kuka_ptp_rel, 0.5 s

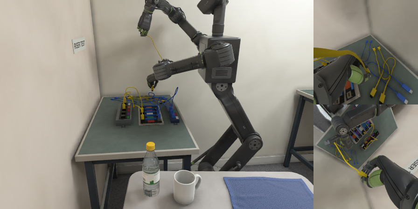R joints 136 30 -100 88 106 -102 -46, 464 -203 507, 37 -71 -60, 10 67 -74, 7, tips 15 36 124, 24 59 125, 6 58 125, -10 43 56, -22 42 51. L joints 73 -11 -96 88 -149 79 -65, 411 -239 128, 2 -37 -93, -100 -3 -1, 5, tips 15 -33 124, 16 -61 125, 7 -46 63, -10 -43 56, -22 -41 51. Torso joints 457. Base. Camera 327 1266 553, 3 -94 -35, -100 -3 -1

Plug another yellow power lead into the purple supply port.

R: PTP_REL {A1 -12.10, A2 -6.59, A3 -0.67, A4 -16.95, A5 13.36, A6 -2.28, A7 15.14}
R: GRIP(0.0)
L: PTP_REL {A1 4.32, A2 16.61, A3 4.25, A4 19.61, A5 4.49, A6 5.73, A7 -0.83}
L: GRIP(0.0)
